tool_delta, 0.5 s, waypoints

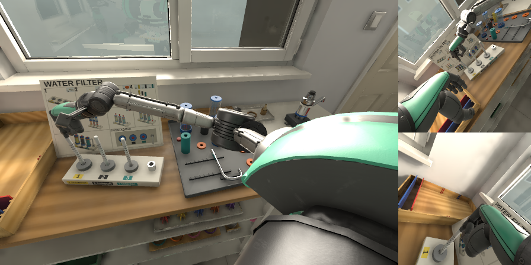R -391 358 397, -35 94 1, -90 -34 27, 0, tips 21 44 81, 17 49 125, 6 44 74, -10 41 66, -23 39 60. L -439 279 130, 1 100 0, -16 0 -99, 50, tips 15 -14 124, 21 -79 125, 4 -79 125, -12 -80 122, -27 -82 109. Base. Head -45 37. Camera 541, 3 64 77, 100 -5 0

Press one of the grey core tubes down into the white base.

R497492521502500501500t500500500i500499500m500500500r500500500l501499500 L499499500500500499501t500501500i500500500m500499500l500499500 B500500500 E501500
